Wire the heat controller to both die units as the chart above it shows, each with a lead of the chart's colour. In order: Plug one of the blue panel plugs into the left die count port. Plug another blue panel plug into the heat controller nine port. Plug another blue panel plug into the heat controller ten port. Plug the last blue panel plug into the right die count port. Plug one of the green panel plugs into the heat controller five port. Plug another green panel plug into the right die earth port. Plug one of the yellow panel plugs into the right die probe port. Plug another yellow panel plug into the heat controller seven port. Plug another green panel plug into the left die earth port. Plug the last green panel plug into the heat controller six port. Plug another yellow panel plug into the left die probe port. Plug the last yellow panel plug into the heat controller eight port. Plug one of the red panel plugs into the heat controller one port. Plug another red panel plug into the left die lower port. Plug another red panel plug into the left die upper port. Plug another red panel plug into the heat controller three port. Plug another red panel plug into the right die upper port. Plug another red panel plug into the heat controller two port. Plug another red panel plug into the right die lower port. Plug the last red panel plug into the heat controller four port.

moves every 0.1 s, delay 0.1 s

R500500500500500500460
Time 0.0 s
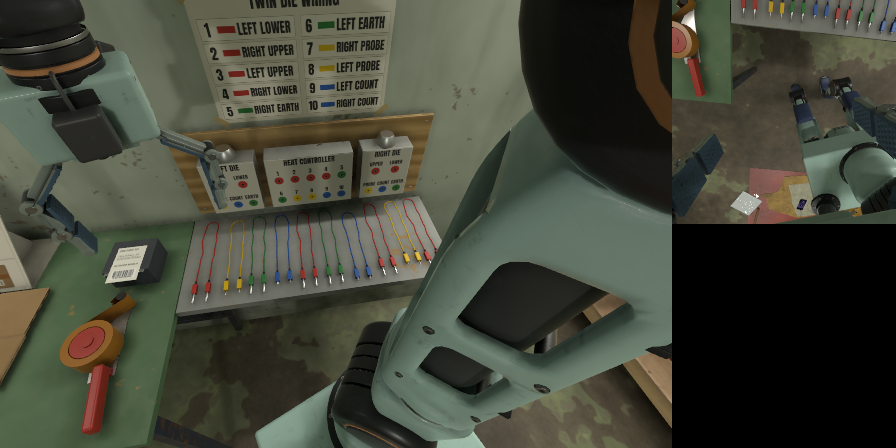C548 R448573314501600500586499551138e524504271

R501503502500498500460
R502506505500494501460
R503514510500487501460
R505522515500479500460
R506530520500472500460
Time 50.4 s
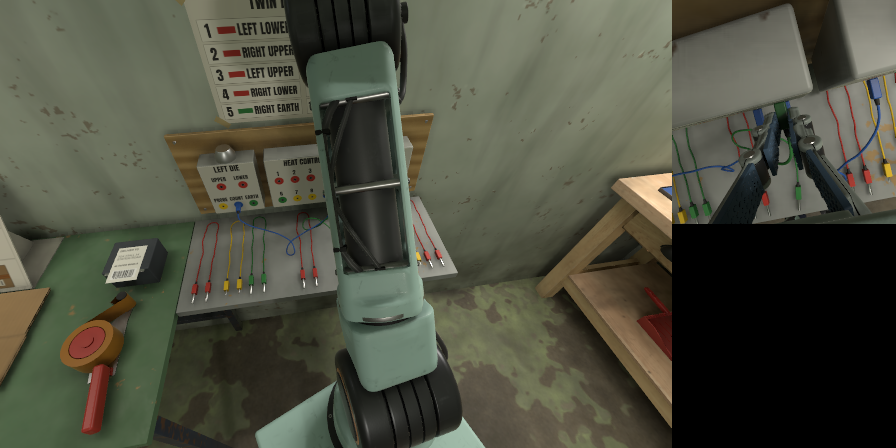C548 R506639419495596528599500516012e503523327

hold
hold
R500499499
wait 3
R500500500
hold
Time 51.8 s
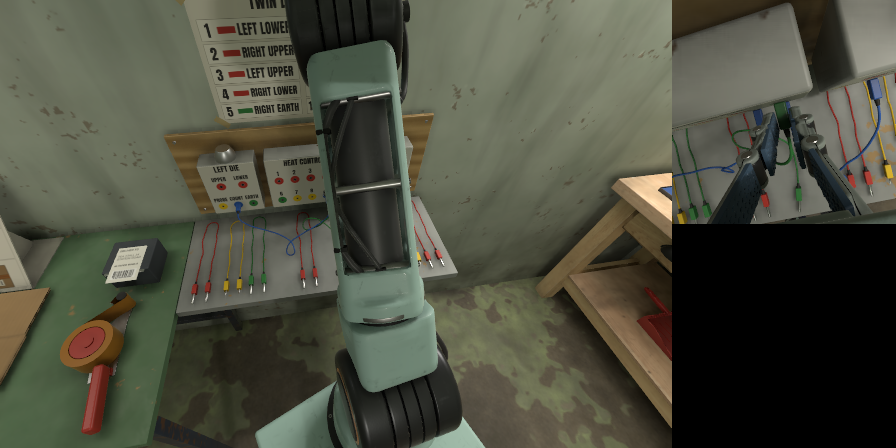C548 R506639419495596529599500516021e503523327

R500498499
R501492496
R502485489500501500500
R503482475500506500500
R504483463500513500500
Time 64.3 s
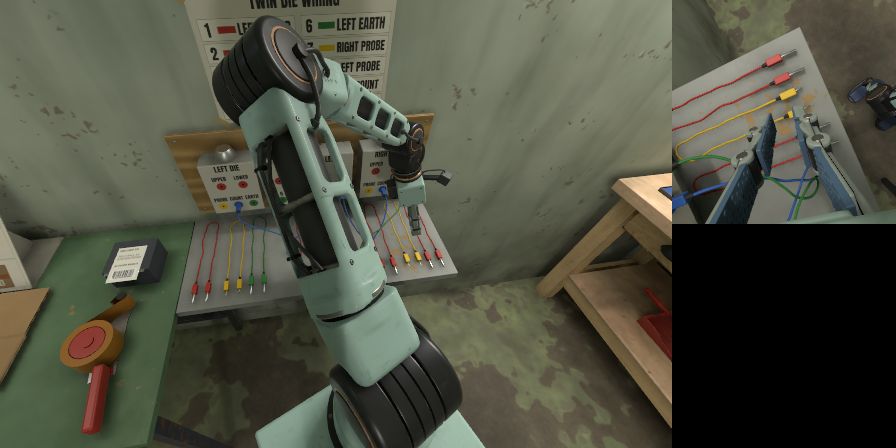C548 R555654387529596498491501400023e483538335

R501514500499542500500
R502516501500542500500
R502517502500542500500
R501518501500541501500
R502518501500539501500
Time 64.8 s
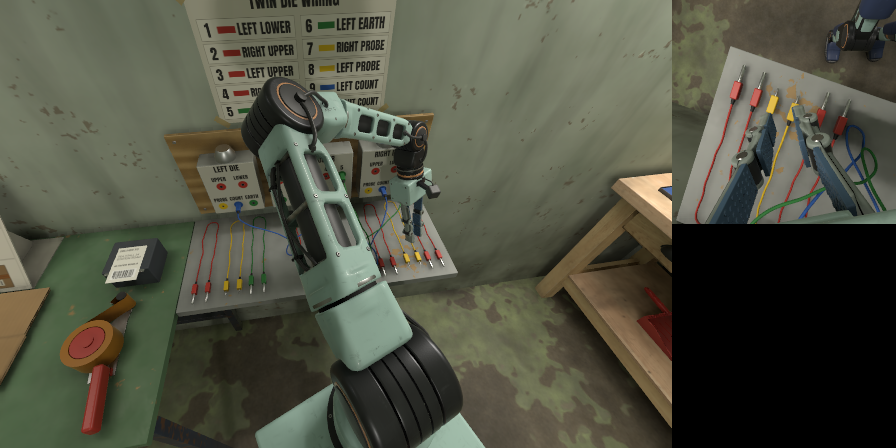C548 R556662387519595477422501437023e482558348

R502517500500533500500
R501515500500526500500e512519511
R500512500500517500500
R501509500500509500500
R501505500
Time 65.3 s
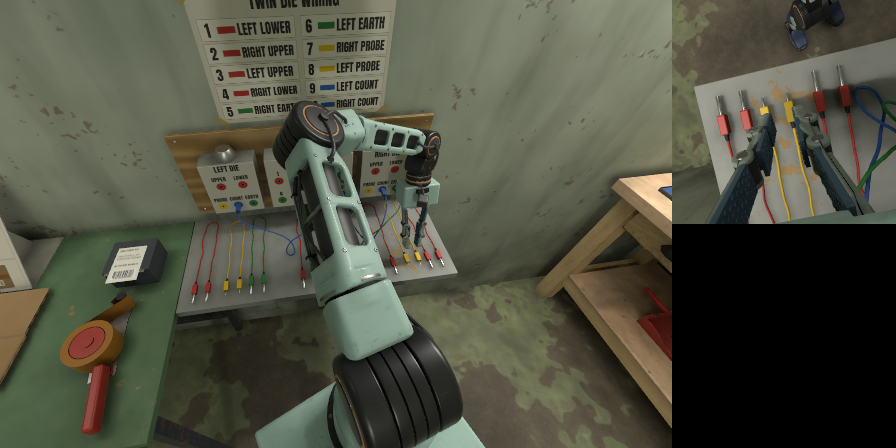C548 R556670387506595471402501481023e490570356

R500501500501501500500
hold
R500500500
R500501501
R498506501500500501500
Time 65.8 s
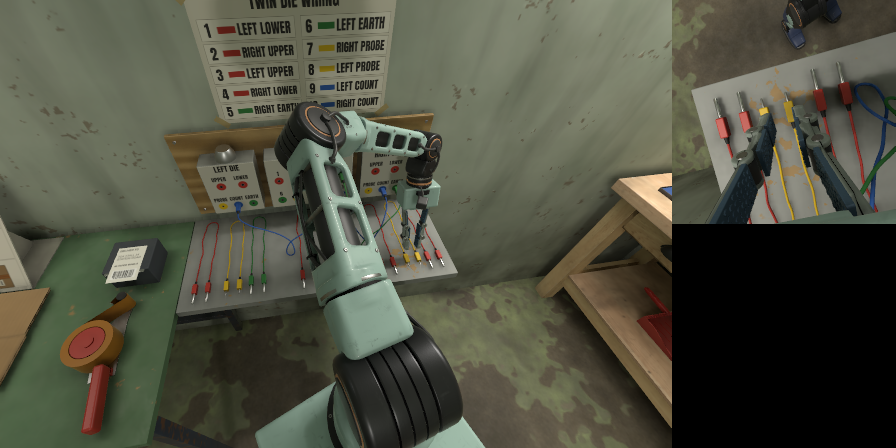C548 R556671387506596471401501483023e490570356

R496512500
R496519500
R497523501499500500500
R499521501
R500517500
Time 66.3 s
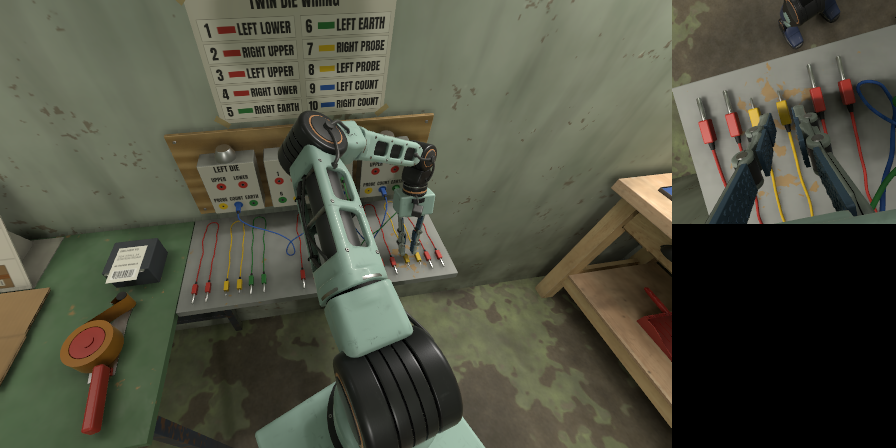C548 R555680388505595470401500483023e491574358

R500511500
R499507500501499500477
R499504500
R500501500500500500500
hold
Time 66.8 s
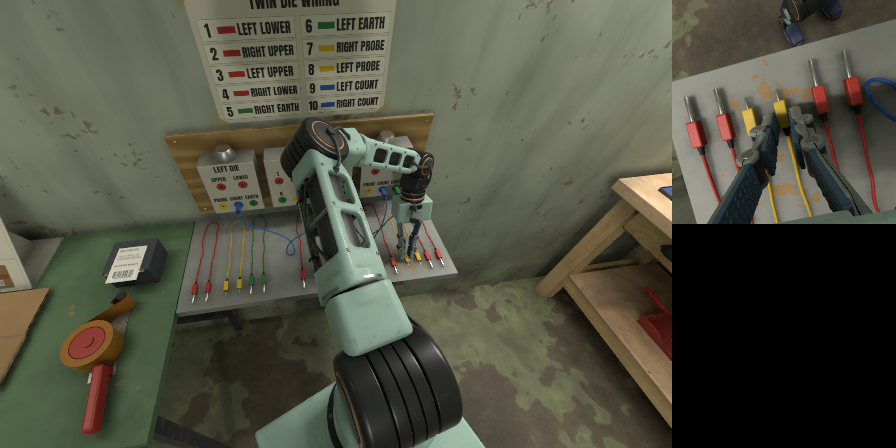C548 R555684388505596471402500483013e492577358

hold
hold
R500499500
R500494500500498500500
R499487500500494500500
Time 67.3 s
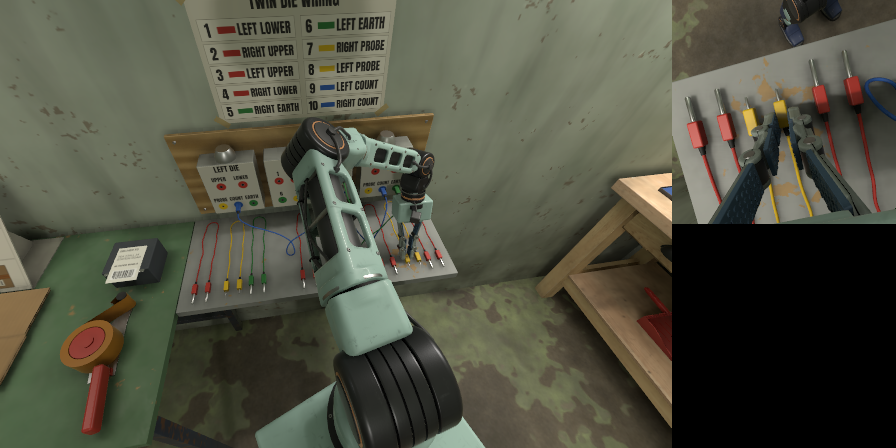C548 R555684388505595471402500483012e492578358

R498480501500485500500
R498474503500475500500e483482490
R495471508500468500500
R493470512500463500500
R490471515500461499500
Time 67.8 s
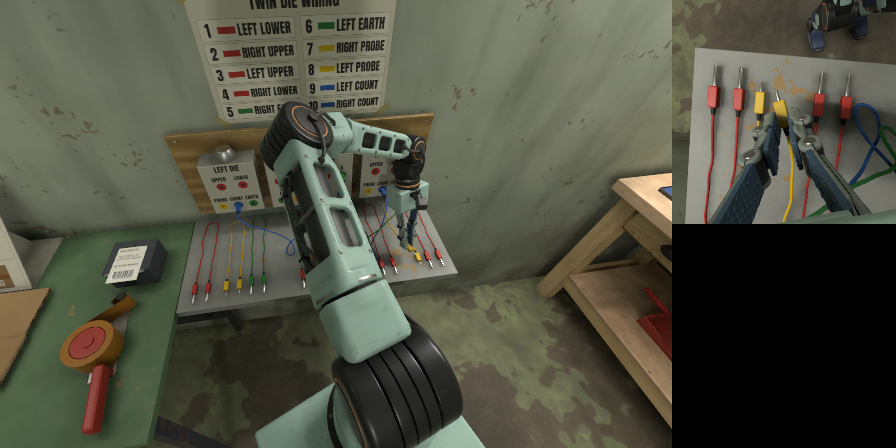C548 R553671390516596476417499444012e485569354

R488474516500462499500
R486477515500461500500
R486477515500460500500e489472479
R486479513501461500500e492472479
R486482513501461500500
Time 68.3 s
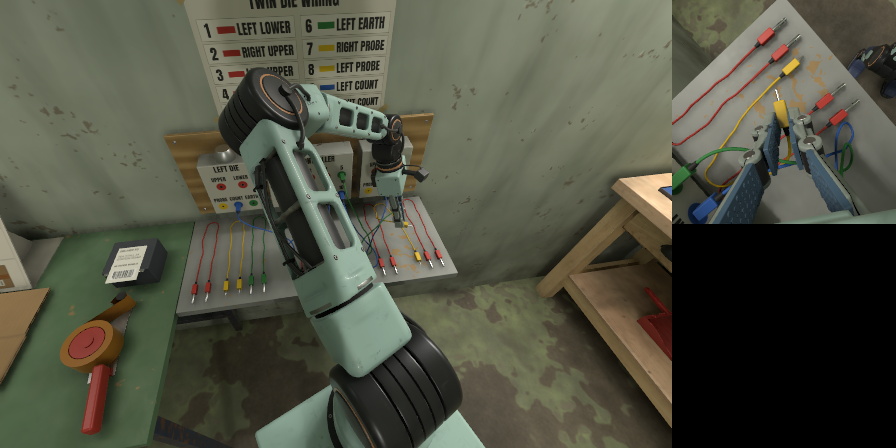C548 R546657398529595493478500402012e477553343

R486484511500460500500
R486486508500460500500
R486489506501460500500
R487491504501459500500
R489495500500460500500
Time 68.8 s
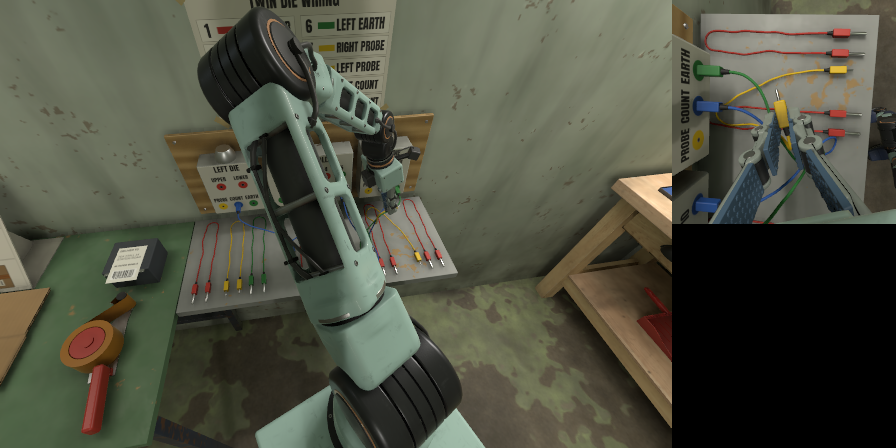C548 R539651403526595515552500414012e481536332

R490497499500459500500
R489498501500459501500
R489499504500459501500
R490504511501461500500
R491509517501464500500
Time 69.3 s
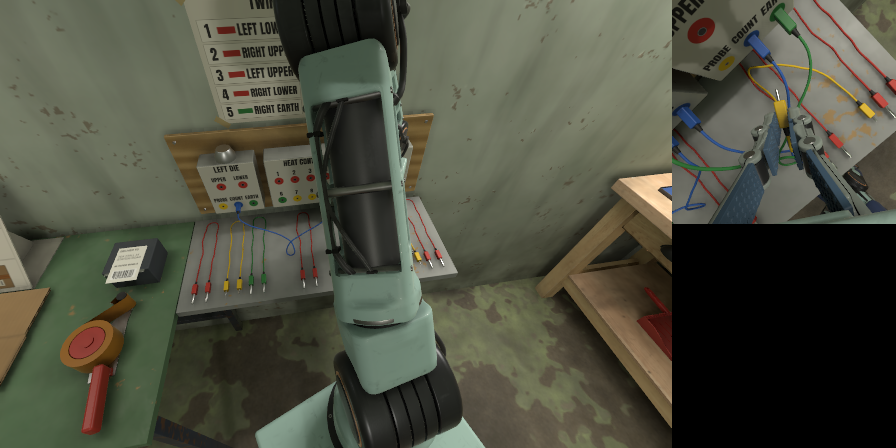C548 R532650404508596528597499475012e502522326

R494513521500470501500
R496515522500478501500
R497512518501488501500
R498507513501496500500
R499503507
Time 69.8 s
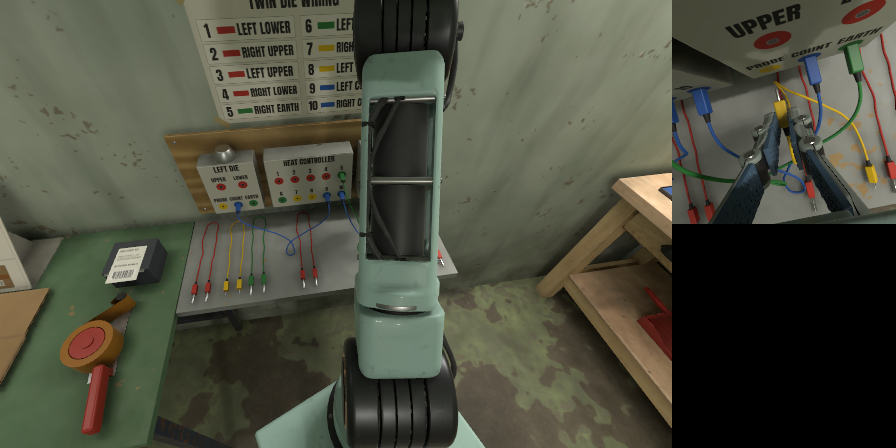C548 R529657414495596529599500517012e517527333

R499502502500500500500
R500500500
hold
hold
hold
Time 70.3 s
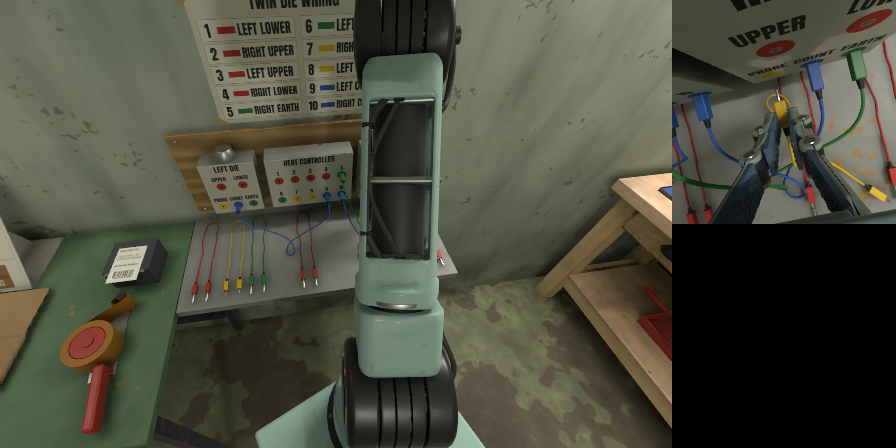C548 R529657415495595529599500517012e517528335

R499500505
R498500509
R498501510
R498501509
R499500508
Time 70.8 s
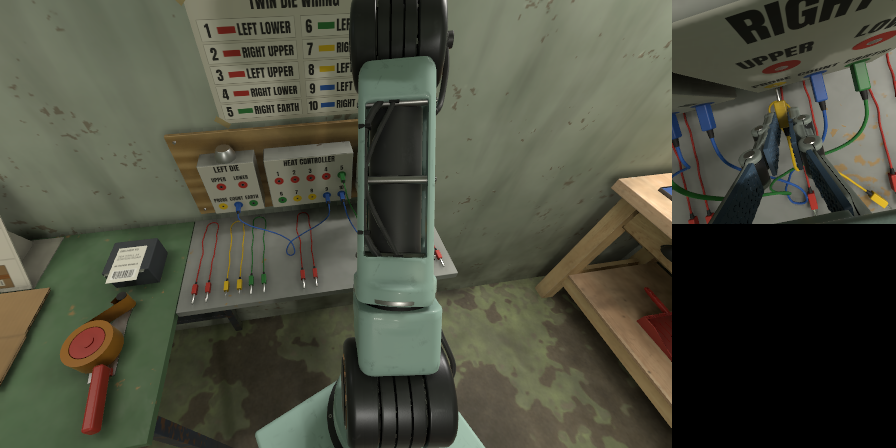C548 R529658418495596529599500517012e517530337

R499500508
R499499509
R498500511
R498500512
R498500513
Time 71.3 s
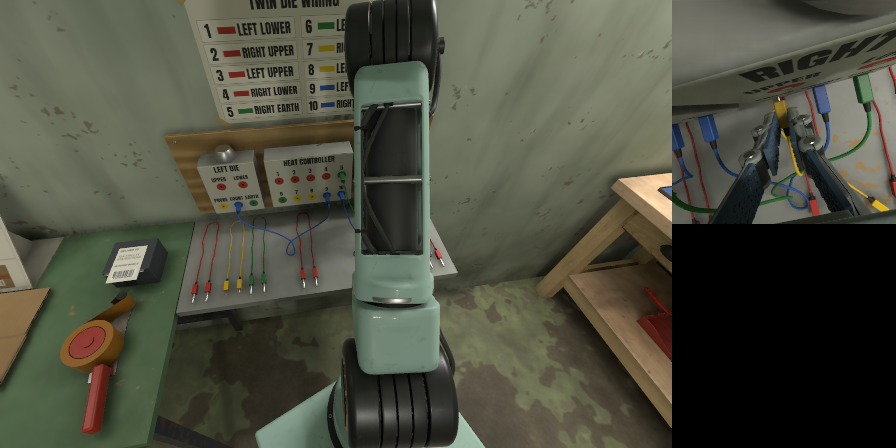C548 R528658422495596528599500517012e515532339

hold
hold
R499500503
R500500499
R500500498
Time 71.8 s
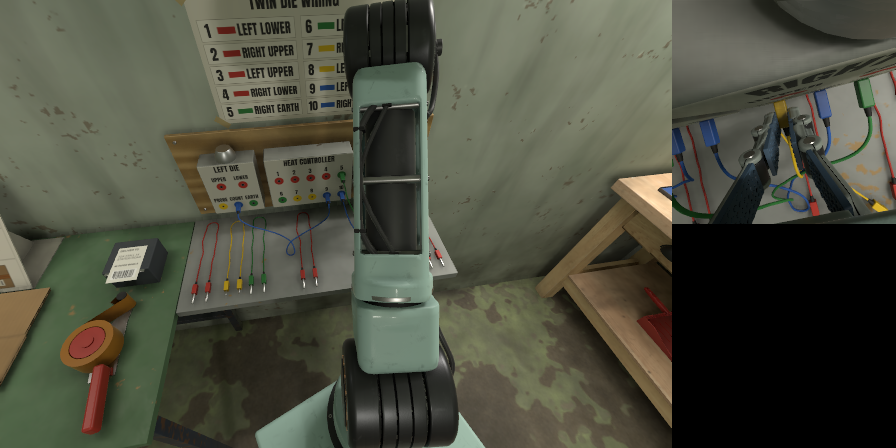C548 R528658423495596529599500517012e515532339

hold
hold
R500499498500500500511
hold
hold
R500500500
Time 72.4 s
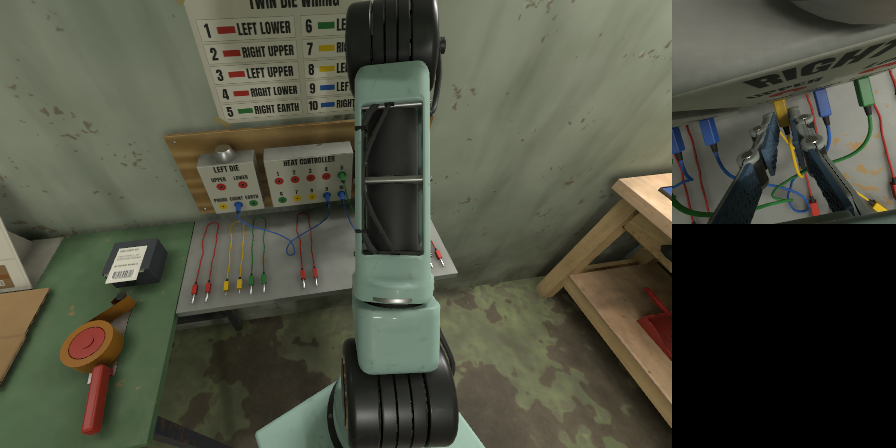C548 R528658422495596529599500517020e516532339

R500497500
R501490497
R502485487500502500500
R504482472500508500500
R507486461499517500500
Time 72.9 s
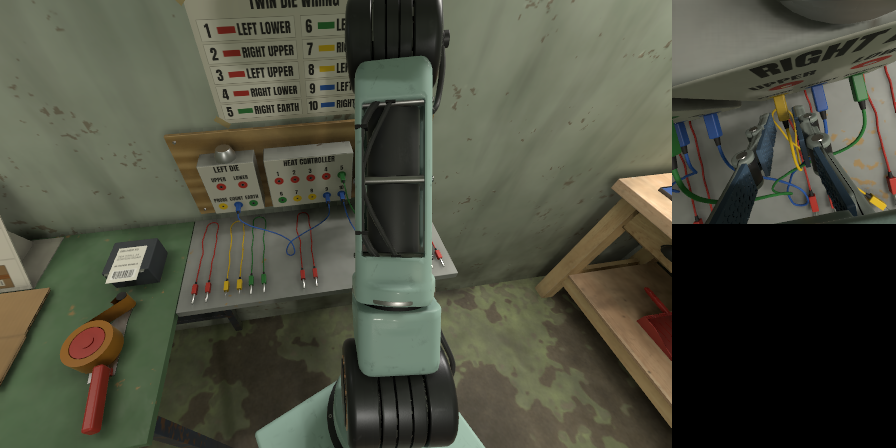C548 R528654420496595529599500516023e515528335

R510494457499528500500
R512501459499536500500e467489480
R514502462499539500500e462496486
R516501466499541500500e460502491
R518501471499541500500e460508497
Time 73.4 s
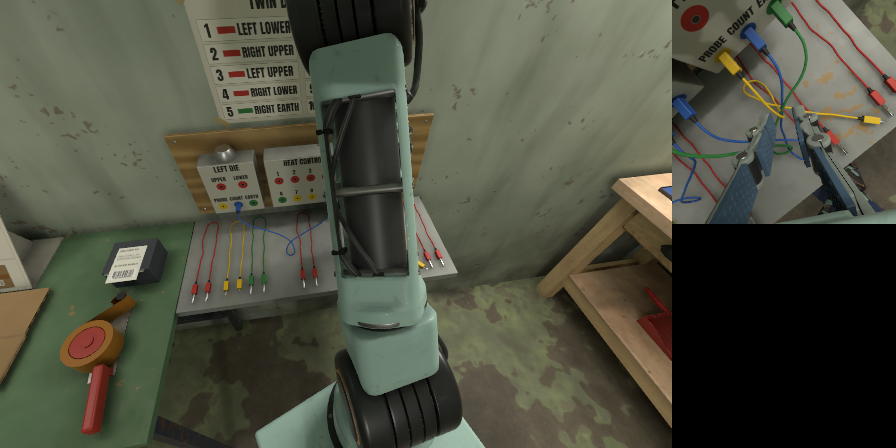C548 R534650398511595528593500463023e503520323

R518503474498542500500
R518504478498543500500
R518506482499542499500
R519508485499542499500
R519509489499543500500
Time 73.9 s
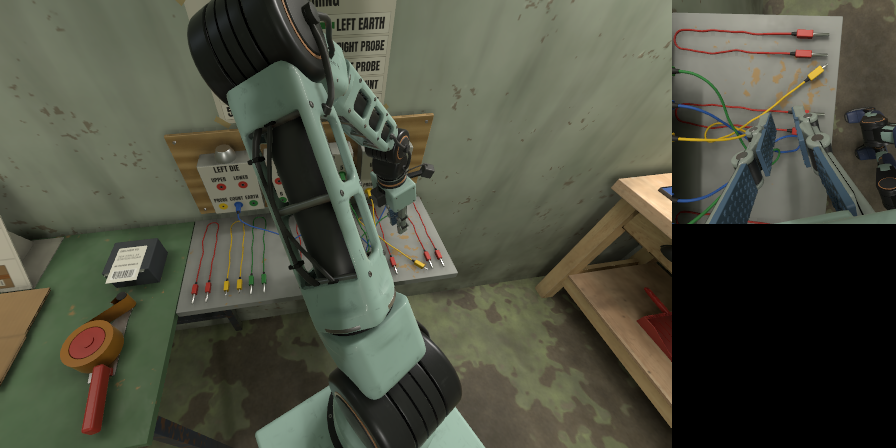C548 R544651385527596512540501408023e484527324

R519511494499543500500
R518513498499542500500
R517514501499542500500
R518514503499543500500
R517516504500542500500
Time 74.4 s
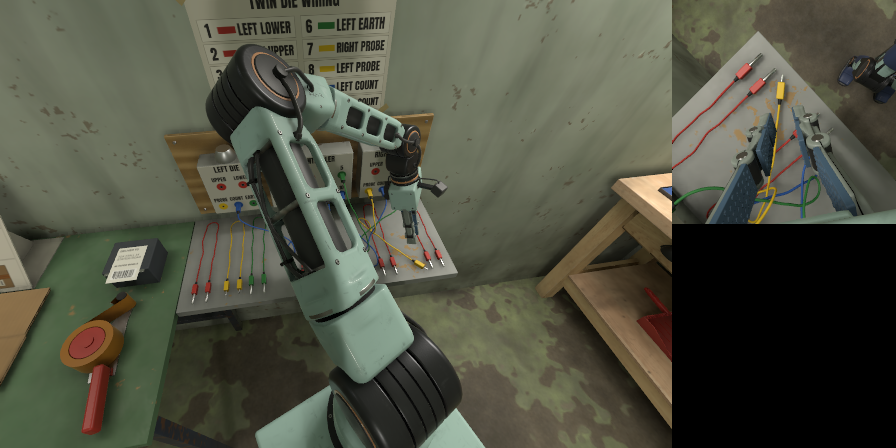C548 R554657382527596488461500408023e478548340

R517517504500542500500e522537529
R517518503500541500500
R514518502500537500500
R510516502500530500500
R506514501501522500500
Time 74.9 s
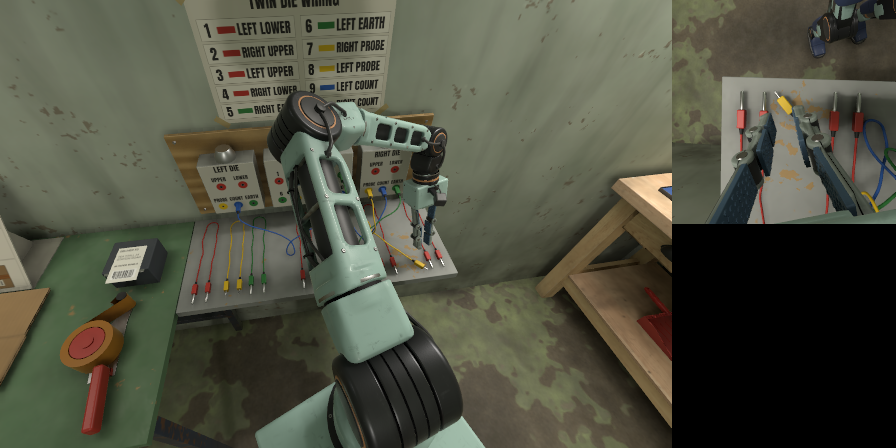C548 R562666384511595472408500461023e490566355

R503511500501513500500
R501507500501507500500
hold
R500500500500500500500
hold
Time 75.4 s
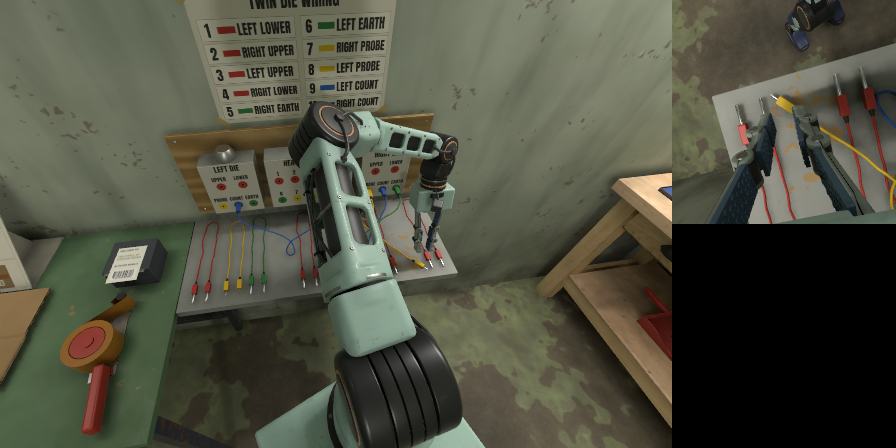C548 R564671384504596471401500485023e496571358

hold
R500500499500493500500
R499500498500484500500
R496501497501474500500e482493493
R495503496501466500500
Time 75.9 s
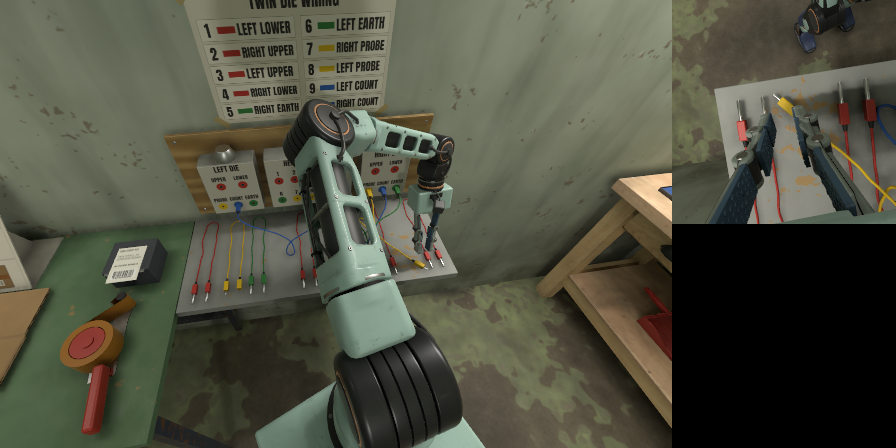C548 R564671384509596472405500468023e494569357

R495508494500462499500
R497513495500465499500
R498518497500478500500
R499522499500491500500
R499521499
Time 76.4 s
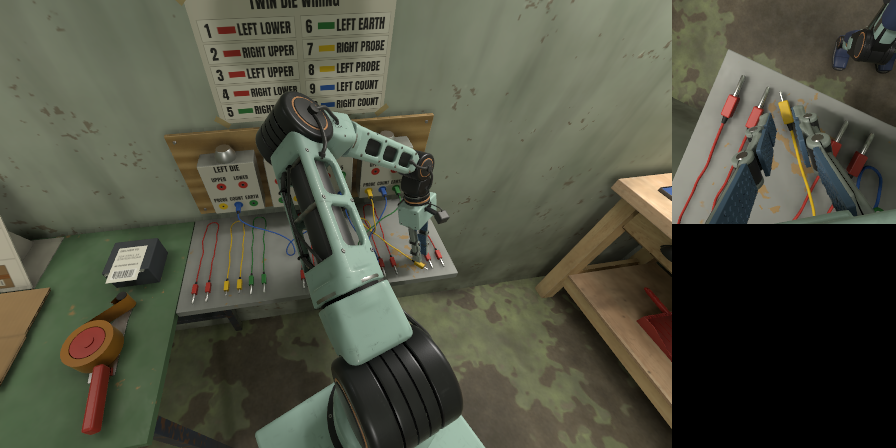C548 R562677382522596481436500423023e485565353

R499516500
R500511500
R501506500500500500477
R500503500
hold
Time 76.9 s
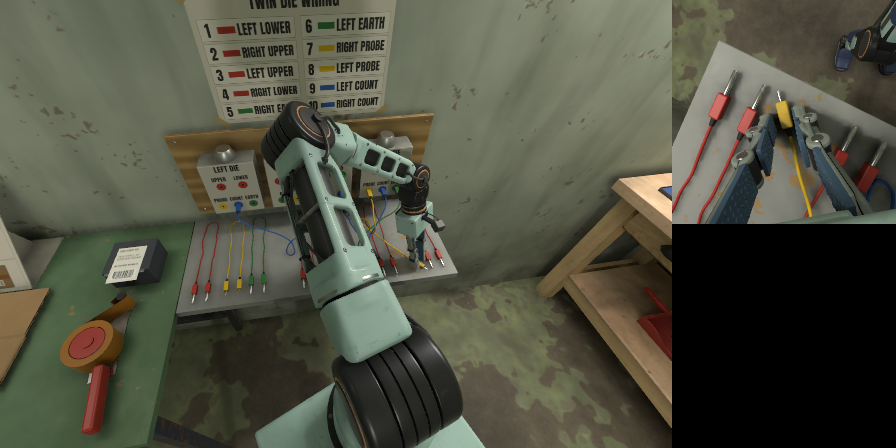C548 R562684381523595481437500422020e486569354

hold
hold
hold
R500499500
R500493500
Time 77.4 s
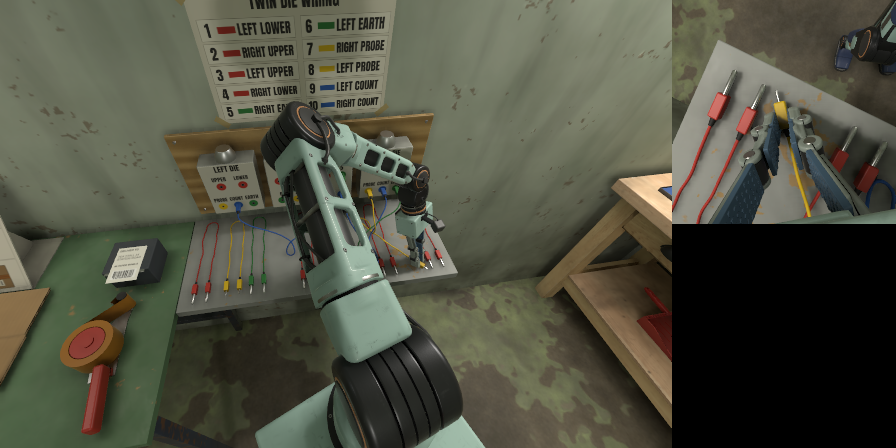C548 R562684381523595481437500422012e486569354

R500484500500498500500
R500470500501492500500
R498458499500485500500e489467482
R491450497500478500500e484460474
R484447497499473499500
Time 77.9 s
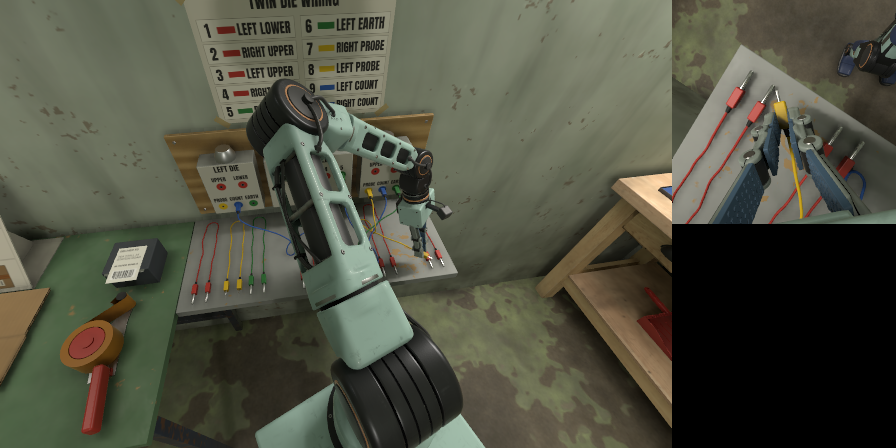C548 R561669381525596486450500413012e484559350

R476447496499470499500
R471452494499469499500
R466457495500468500500
R463462497499468500500
R460467500499468500500
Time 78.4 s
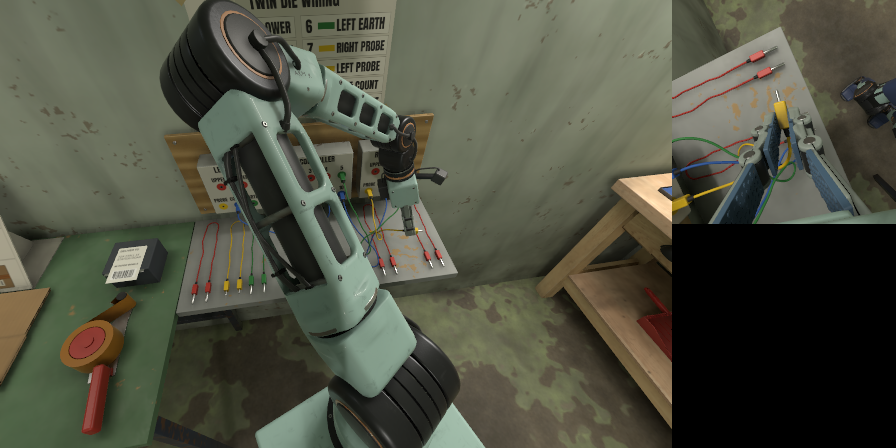C548 R546644378529596502506501400012e476533325

R457470502499467499500
R455477504500467499500
R452484507500466500500e510480464
R452491509500466501500e513485474
R451497510499466501500e515488484
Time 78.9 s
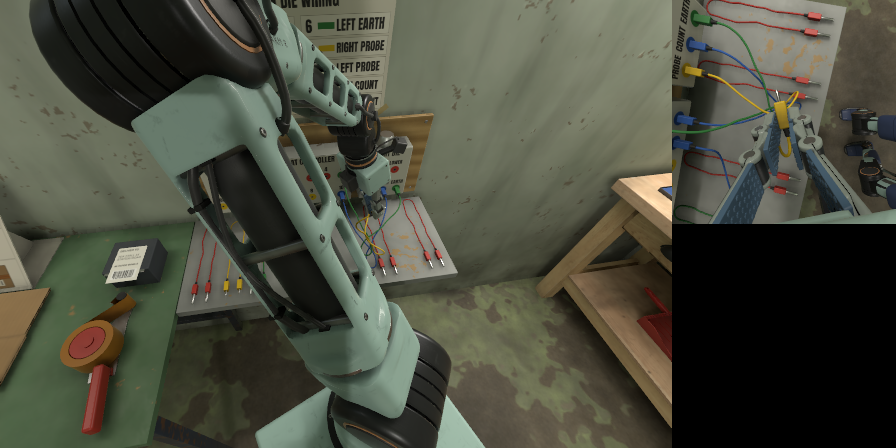C548 R522631380523595519564500423012e478517300

R451499513500467500500
R450499515500467500500
R450500516500468501500
R451502518500468502500
R452511522501470502500
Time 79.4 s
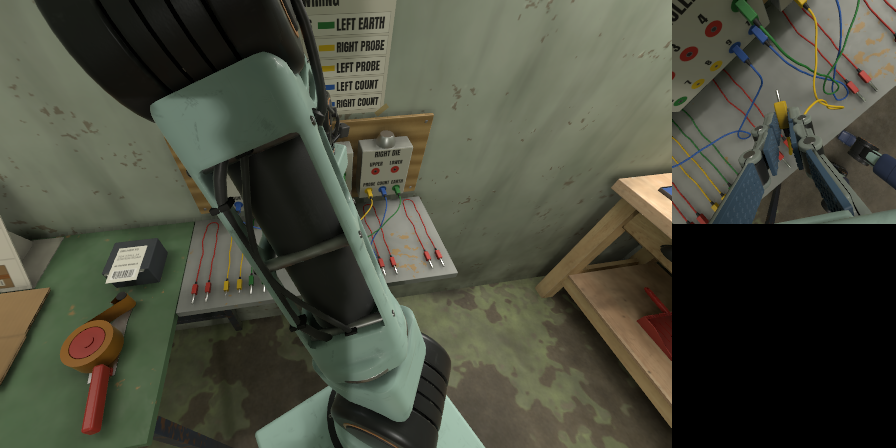C548 R495631387509596528597499475012e484513296

R455521524501472501500
R464534525500478501500
R473543525500485501500
R484544523501492502500
R493536519
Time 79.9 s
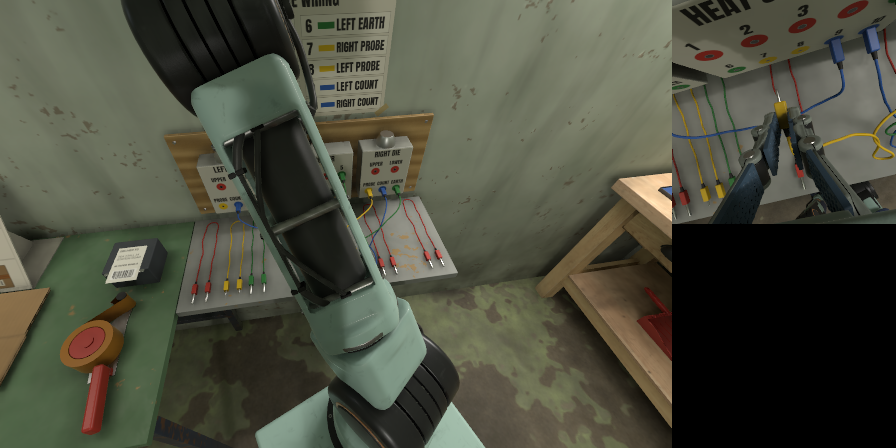C548 R475648400497596528599499516012e481521312

R499524513
R500515509
R500507504
hold
hold
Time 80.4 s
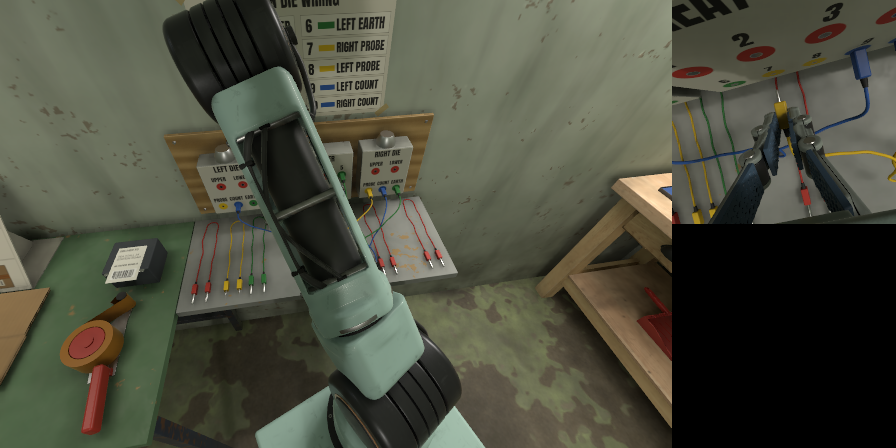C548 R474657406495595529599500517012e480529323

R501500505
R501500511
R500501511
R499500510
R498500508
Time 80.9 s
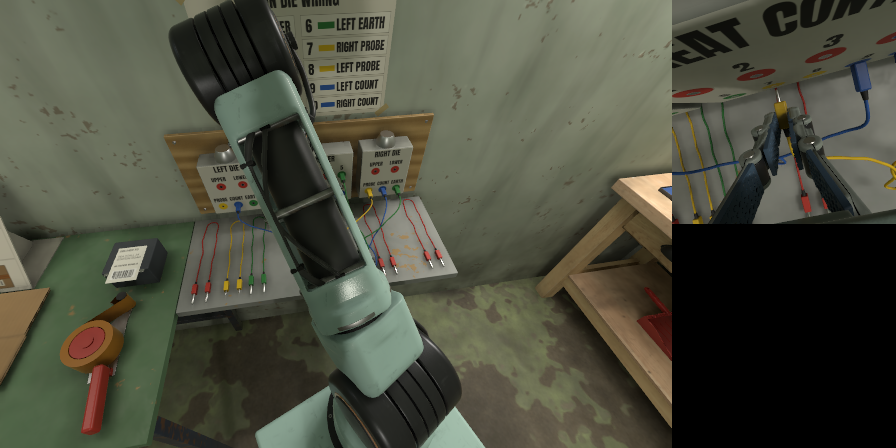C548 R474657409495596529599500517012e480530325

R499500508
R499500510
R500499512
R500500512
R499500513
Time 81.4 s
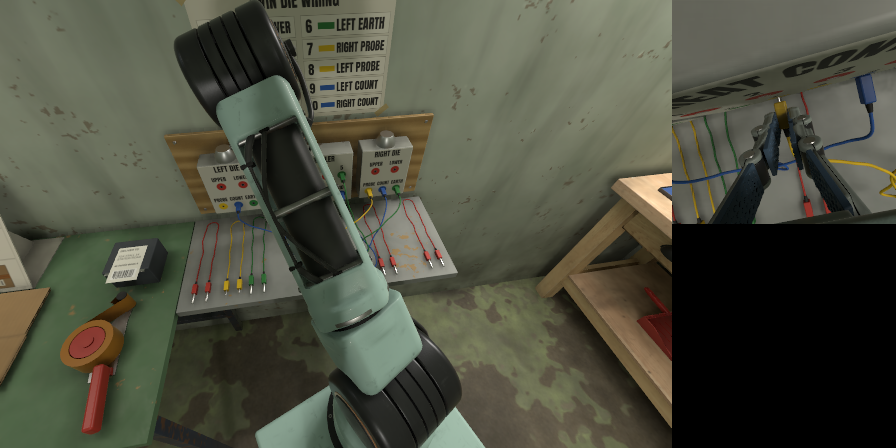C548 R473657413495596528598500517012e479533328

hold
R500500508
R501500503
R502500499
R502500498
